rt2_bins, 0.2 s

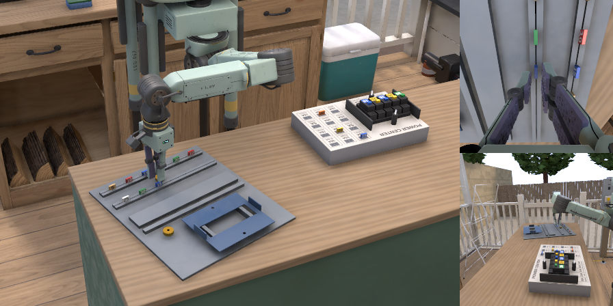R 599 -294 919, 0 0 -100, -97 -26 0, 14. Base. Camera 2031 -745 2005, -75 34 -56, 41 91 2

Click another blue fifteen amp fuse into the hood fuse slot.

0 128 128 121 128 128 128 225 128 128 128
